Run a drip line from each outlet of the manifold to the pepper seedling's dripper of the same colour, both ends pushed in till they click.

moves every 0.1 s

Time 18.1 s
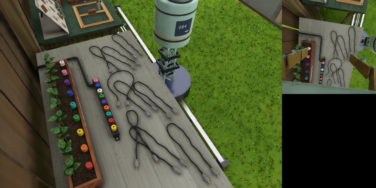C551 R423643506500600500592500538176e496475545

hold
R500502500
R500506500e500506500
R500512500e501512500
R500517500e501518500
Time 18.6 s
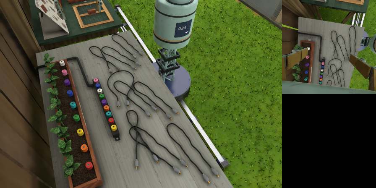C551 R423647506500600500592500538176e496478545

R500521500e500521500
R500526500e498523499
R500526500e498522499
R500522500e499521500
R500519500e501520500
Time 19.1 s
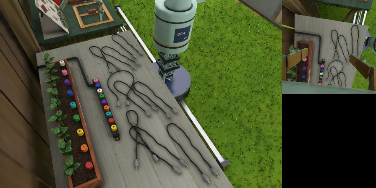C551 R423660505500600500592500538176e495490545

R500520500e501520500
R500521500e500521500
R500521500e500521500
R500521500e500521500
R500520500e500520500
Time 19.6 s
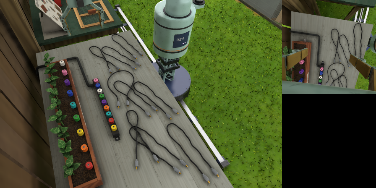C551 R423672505500600500592500538176e495501545

R500519500e500519500
R500519500e500519500
R500520500e500519500
R500519500e501519500
R500519500e501519501
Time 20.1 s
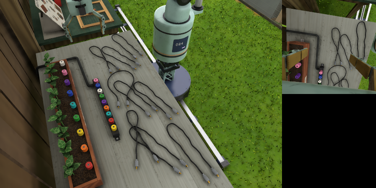C551 R423682505500600500592500538176e495512545

R500518500e501519501
R500515500e503518502
R500510500e504514502
hold
hold
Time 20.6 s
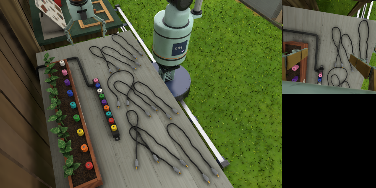C551 R423688505500600500592500538176e496520545

hold
hold
hold
R509501497500505498460
R517502494499512496460
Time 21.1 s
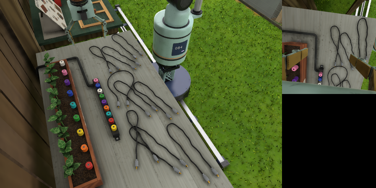C551 R425688505502600500595498533171e496520545

R519502494498519495460
R518502495498524493460
R518503495498527492460
R517504495498529491460
R517504495499529490460
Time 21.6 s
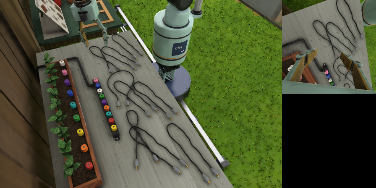C551 R435690501513599493598486484100e496520545

R517505494499529488460
R517506494500529488460
R516506495501529488464
R516506494501528487500
R515506494502528487500
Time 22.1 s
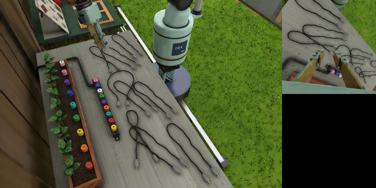C551 R444693498528595483569468435042e491523546

R514507495502528486500
R514508495503527485500
R513508496503527485500
R513508495504526485500
R511509496504526484500
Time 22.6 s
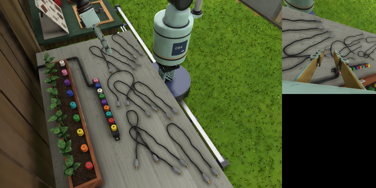C551 R452697495541587472517463409042e482527546

R509510495505526483500
R509509497505525482500
R509509497505525482500
R508511497506524482500
R506510497506523482500
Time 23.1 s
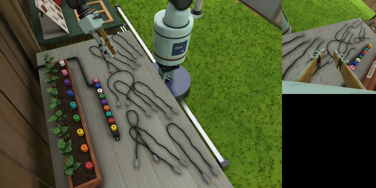C551 R456702493551575459461477411042e470536548

R504511498506522483500
R504511499505520484500
R504514499504515486500
R504515498503510489500
R502512499502506493500
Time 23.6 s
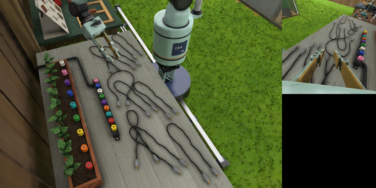C551 R459710492556565449433499425042e457546549

R501509500501502497500
R500505500
hold
hold
R504510497500499500493
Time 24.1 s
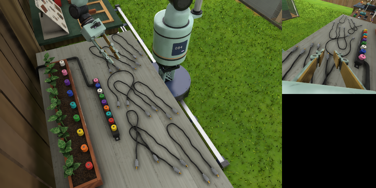C551 R459712492557564448433500426042e455548549

R507521494500498500500
R506525494501498500500
R505520497
R503515498500499501500
R501510498
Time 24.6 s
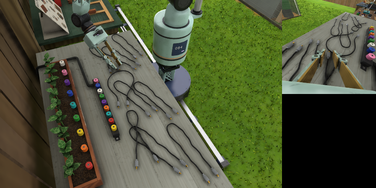C551 R462723489559564451435500424035e449556544

R501506499
hold
hold
hold
R500500500
R500500500500500500465
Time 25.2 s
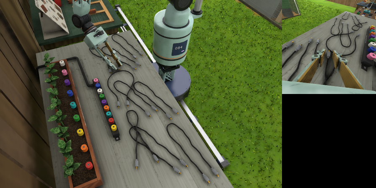C551 R462724489558565451435500424035e448557543

hold
hold
hold
hold
hold
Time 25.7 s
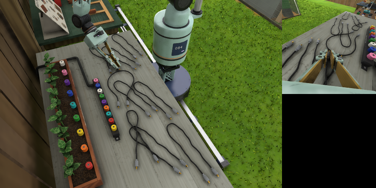C551 R462724489558565451435500424013e448557543

hold
hold
R501488500500500501500
R503477499500499503500
R505473495505494507500
R505477491510489509500
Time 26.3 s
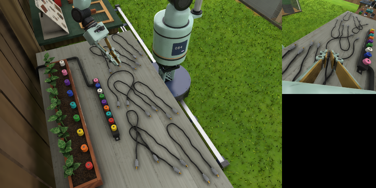C551 R463714488556571456439499421012e457548543

R505482489515486511500
R505486488517486512500
R505488486517487514500
R505490486516487515500
R505491486515488517500
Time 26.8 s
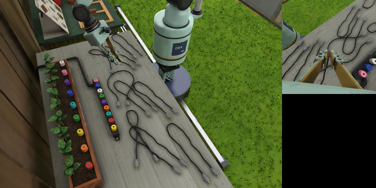C551 R466707481543590494459513410012e482534527

R505492485514489518500
R504491484513490519500
R502492483513490520500
R500493481511490521500
R498494480509491523500
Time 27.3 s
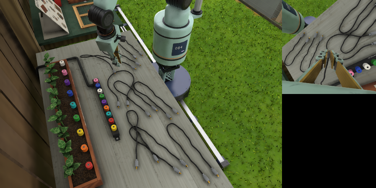C551 R467703472507598521470522407012e505528513

R494495480507492524500
R490495479505493524500
R484495478503494524500
R481496479501494524500
R477498480498495523500
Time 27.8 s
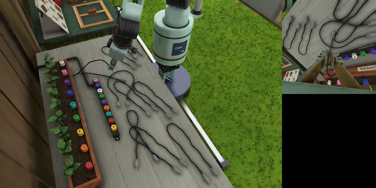C551 R459700462465590526472517406012e521529501

R474499481497496522500
R471501482496496520500
R471503483495496517500
R473505485495498512500
R476507488496500508500
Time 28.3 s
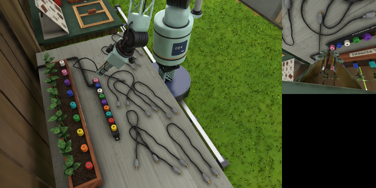C551 R444702453440578519473502404012e522534493

R483507492
R491506496
R496503498
hold
hold
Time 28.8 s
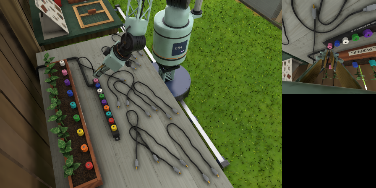C551 R440704451438577518473501404012e519537490

hold
hold
hold
hold
R500506500
R500512500499501501500
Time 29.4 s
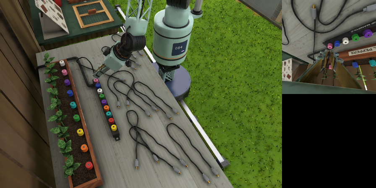C551 R440704451438577518473501404012e519538489

R499512500
R500509501500500500500
R500507500
R500507500
R500508500
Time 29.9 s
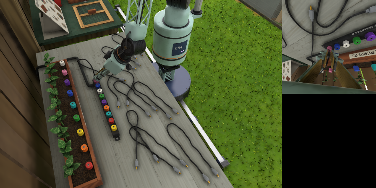C551 R440710451438576518472500404012e517541486

R500509501
R500510501
R500511501
R500509501
R500508501
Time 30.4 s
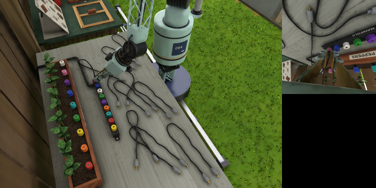C551 R440712451436575518472499404012e517543483

R500505501
R500502501
R500500502
R500499502
hold
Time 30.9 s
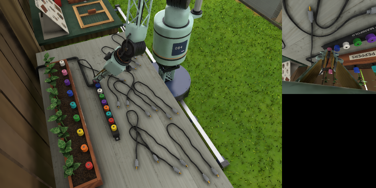C551 R440712451438576517473499404012e517542485

R500499501
hold
hold
R501499501500500500514
hold
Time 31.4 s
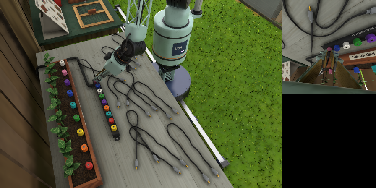C551 R440712451438577517472499404012e517542485

hold
hold
hold
hold
R504495500500499501500
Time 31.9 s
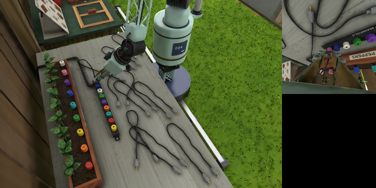C551 R440711451438577518472500404027e517542485

R513485498499498501500
R523475498500497499500
R528470499502498496500
R527474502505500493500
R522481503507501489500
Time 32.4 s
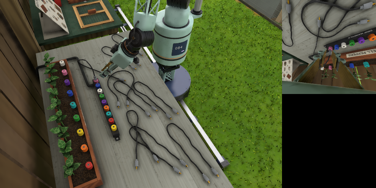C551 R452699451441579517476503403027e527532493

R517488504507502485500
R515490505506503482500
R513493505505504480500
R512496506504503478500
R510499507501503476500
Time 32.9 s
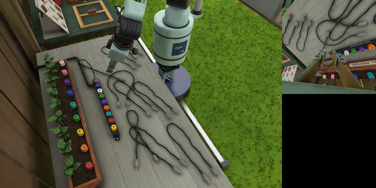C551 R460694453469591527476520405027e523529500

R510501508499503474500
R508505509497503472515
R507509509494504470500
R505511509491504469500
R503514509488504469500
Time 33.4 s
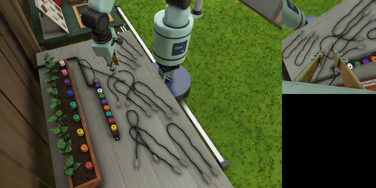C551 R465697458518596519483523404042e504532507

R503517510486506469500
R502519509483507469500
R501521507482508472500
R500523507482509475500
R501526506486508479500
